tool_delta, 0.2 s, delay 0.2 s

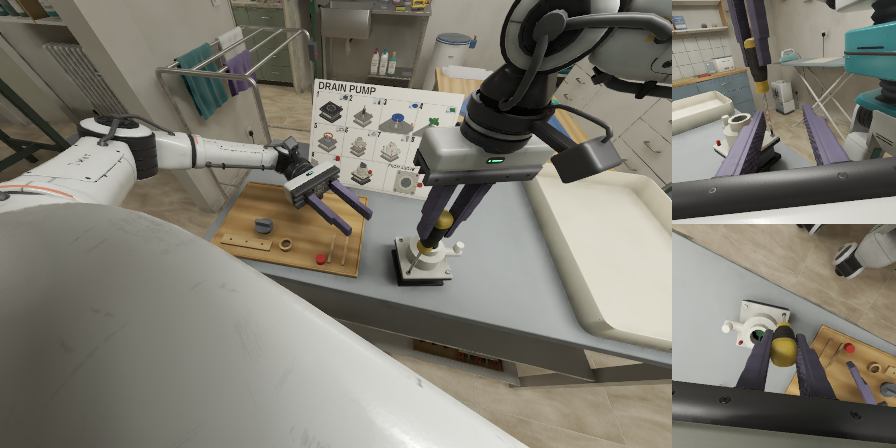R 163 295 218, 0 100 0, -100 0 -8, 29. L 43 363 289, 68 5 -73, -74 0 -68, 50. Base. Head 32 52. Camera 527, 0 79 61, 100 0 0

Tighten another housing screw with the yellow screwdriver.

R500502503500500611490 L500500500
